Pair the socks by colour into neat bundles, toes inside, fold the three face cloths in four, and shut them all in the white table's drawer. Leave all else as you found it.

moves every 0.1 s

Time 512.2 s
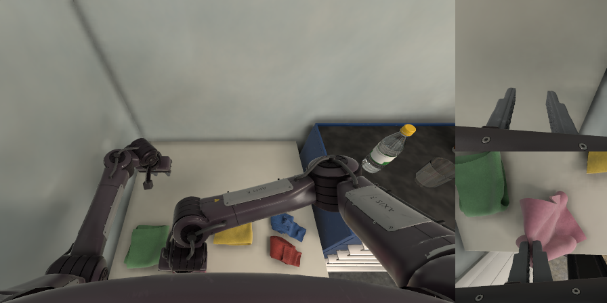C555 R468672271477597500597523500004e553594297 L436687354500598521400500500039e428621257 E500554

hold
hold
hold
hold
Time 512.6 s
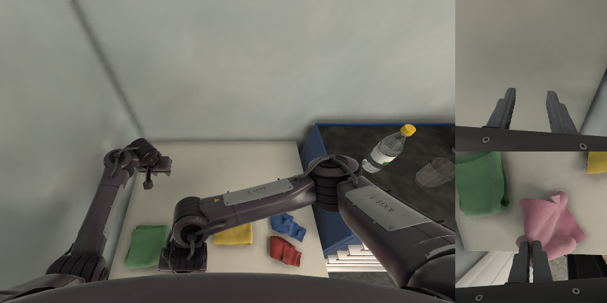C555 R468672271477597500597523500004e553594297 L436687354500598521400500500039e428621257 E500554

hold
R502485504501504500500
R502470509502508500500e497487508
R503467511503510500500e494476514
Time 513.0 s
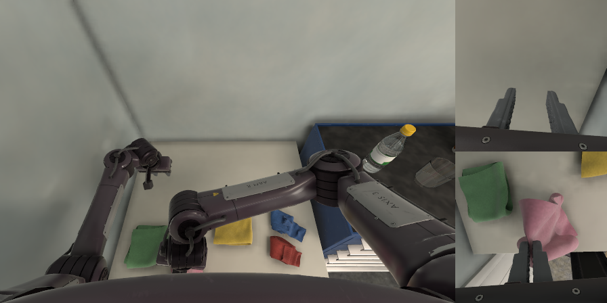C555 R468664274477597504597524493004e552592299 L436687354500598521400500500039e428621257 E500554

R503469512503510500500e491467518
R504471515502512500500e492462518
R504472517501514501500e495462515
R504473519501516501500e497462513
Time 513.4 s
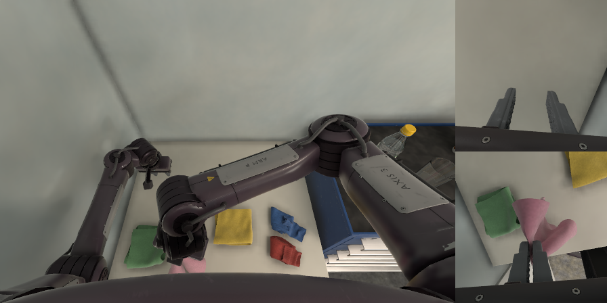C555 R469652281477597512593525475004e549576306 L436687354500598521400500500039e429621257 E500554

R505474521501518502500e498460510
R505476522501518502500e500461508
R505479523501518502500e500463505
R505485523501518502500e502469504
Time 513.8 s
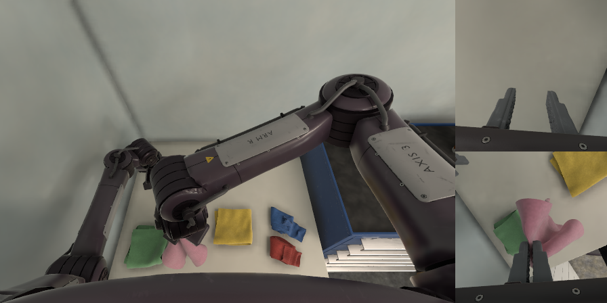C555 R471642292479596519582528451004e549559310 L436687354500598521400500500039e428621257 E500554

R505491522501518503500e503478501
R506494521500518503500e505482501
R506495521500518504500e506484501
R507495521500518504500e508491501
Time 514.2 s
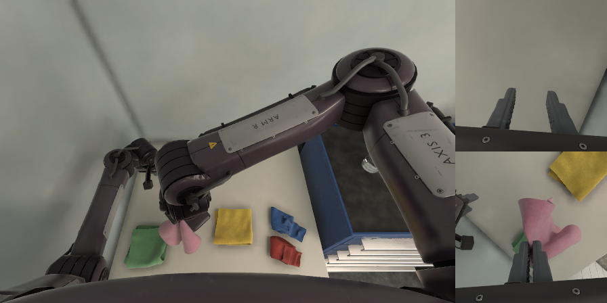C555 R473640302480595525564532430004e550550311 L436687354500598521400500500039e429621257 E500554

R507496520500518504500e509499501
R507496520500517504500e510502501
R508497520500517504500e510502501
R508497520499518504500
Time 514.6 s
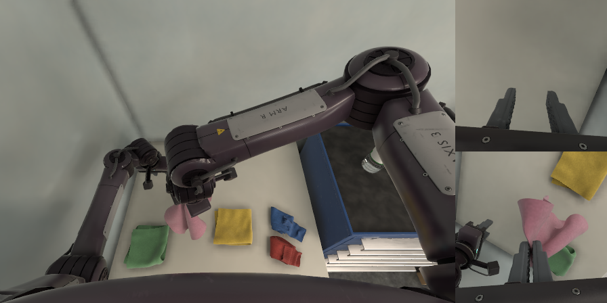C555 R476638311482594529542534416004e554550311 L436686354500598521400500500039e428621257 E500554

R508497519499518504500
R509497519500517504500
R510497520500518504500
R510497519500518503500
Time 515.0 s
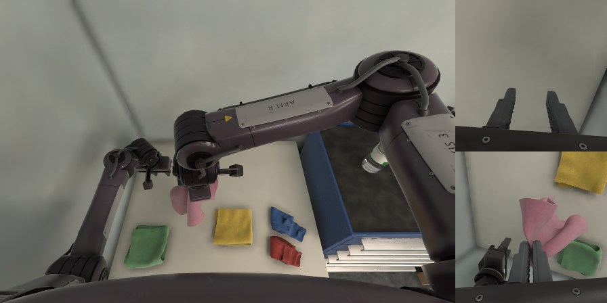C555 R479637320485593533516535408004e558551311 L436686354500598521400500500039e428621256 E500554

R510498519500518503500e502495500
R511498519500518504500e503489500
R511498519500517504500e504492500
R512499518500517504500
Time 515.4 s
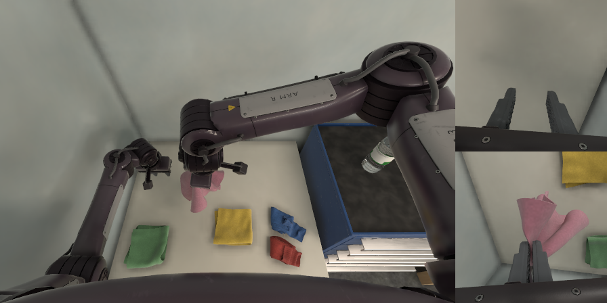C555 R484637329490593536489535407004e559548311 L436687354500598521400500500039e428621256 E500554

R513499517500517505500
R514499518500517506500
R515499519501517506500
R516499519501517506500
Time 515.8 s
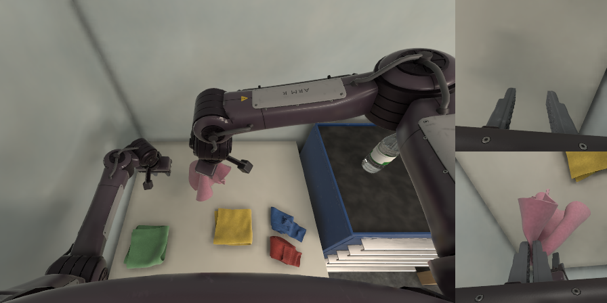C555 R489637338492592539462533413004e564550311 L436687354500598521400499500039e428621256 E500554

R517498518500517507500
R519498518500517507500
R520499518501517506500
R521499518501517506500e514501498
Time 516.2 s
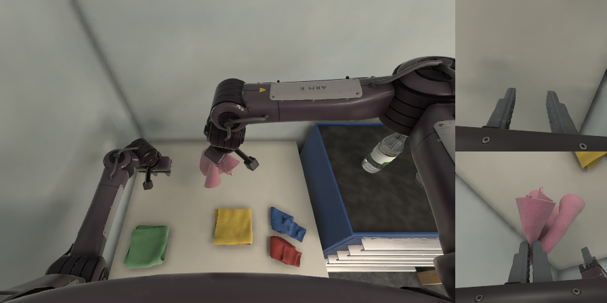C555 R497637347493591541438528427004e571552310 L436687354500598521400500500039e428621256 E500554

R522499517501517507500
R523499516500517507500
R524499515500517507500
R524499515501517506500
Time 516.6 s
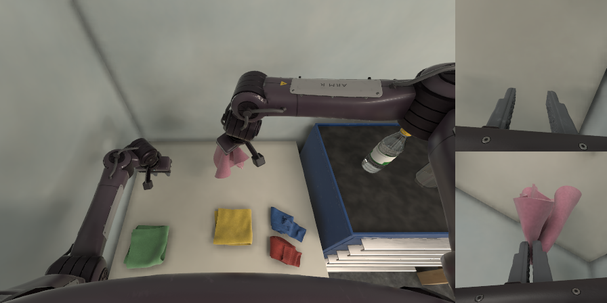C555 R507637354495590543419521445004e579553308 L436686354500598521400499500039e428621256 E500554

R525499514501517506500
R526499512500517506500
R527500510500517506500
R529500509500517506500
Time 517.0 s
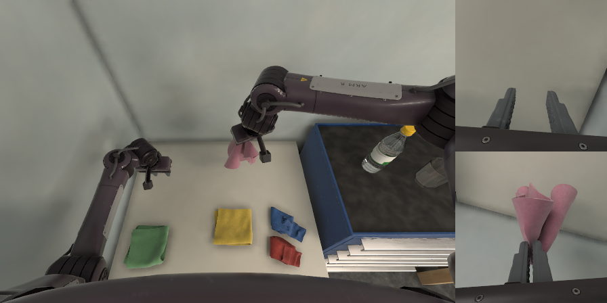C555 R519637360498590544406513468004e586555305 L436686354500598521400499500039e428621256 E500554

R531501508500517506500
R533502507500517506500
R532501506501516506500
R521500503501510504500
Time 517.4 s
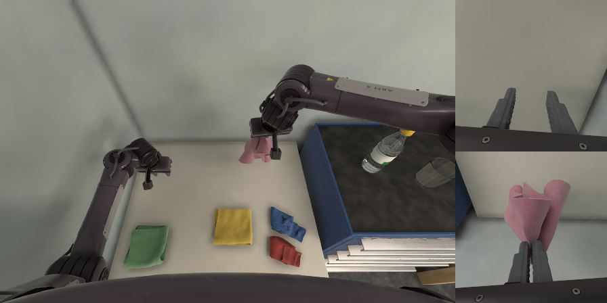C555 R532638364501590544400505492004e595557300 L436686354499598521400499500039e428621256 E500554

hold
hold
hold
hold
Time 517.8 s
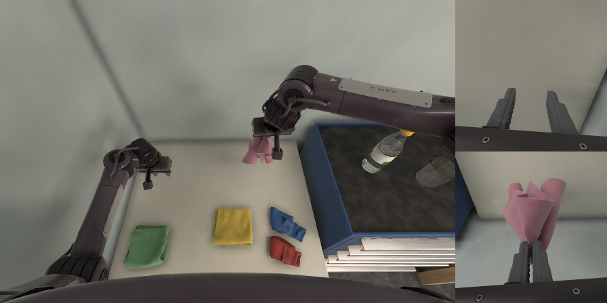C555 R532638364501590544400504492004e597558300 L436686354500598521400499500039e428621256 E500554

hold
R501499499
hold
hold
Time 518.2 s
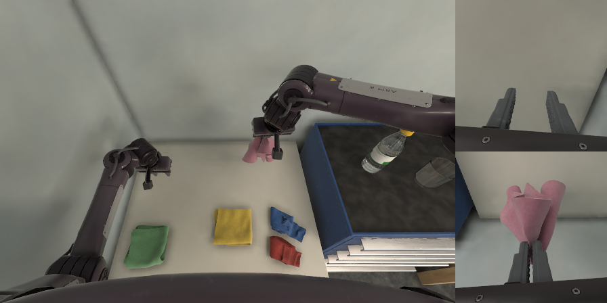C555 R532638364501590544400504492004e596558300 L436686354499598521400499500039e428621256 E500554

hold
hold
hold
hold
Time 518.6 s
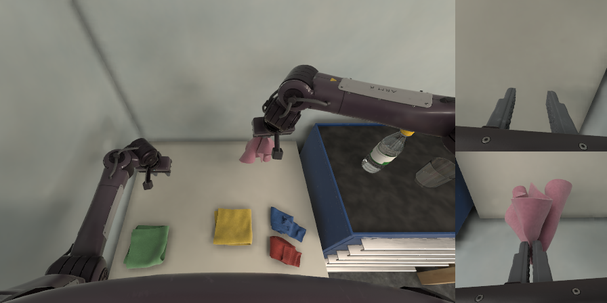C555 R532638364501590544400504492004e596558300 L436686354499598521400499500039e428621256 E500554

hold
hold
hold
hold
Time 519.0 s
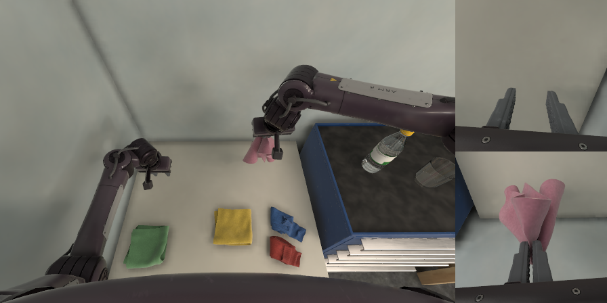C555 R532638364501590544400504492004e596558300 L436686354499598521400499500039e428621256 E500554

hold
hold
hold
hold
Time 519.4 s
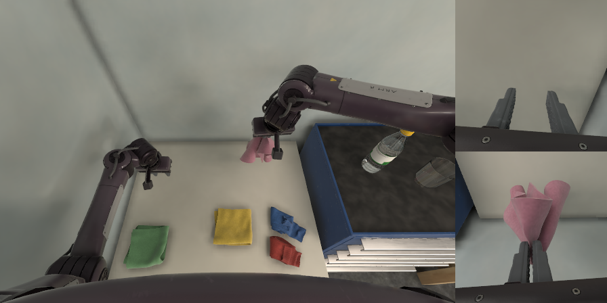C555 R532638364501590544400504492004e596558300 L436686354499598521400499500039e428621256 E500554

hold
hold
hold
hold
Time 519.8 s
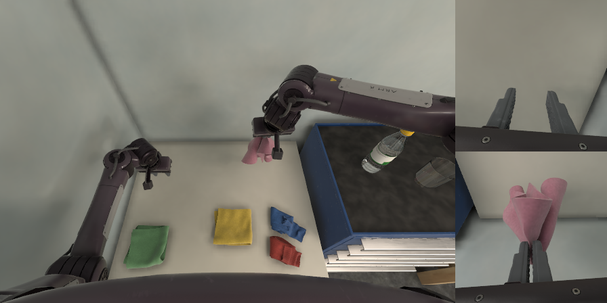C555 R532638364501590544400504492004e596558300 L436686354499598521400499500039e428621256 E500554

hold
hold
hold
hold
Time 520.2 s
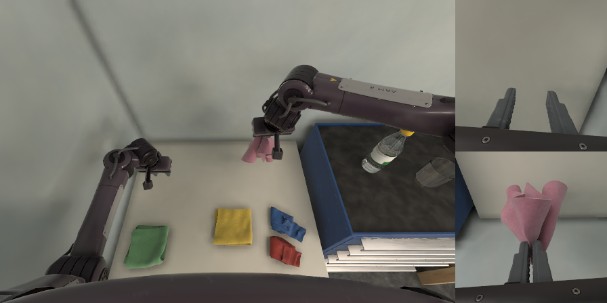C555 R532638364501590544400504492004e596558300 L436686354499598521400499500039e428621256 E500554

hold
hold
hold
hold
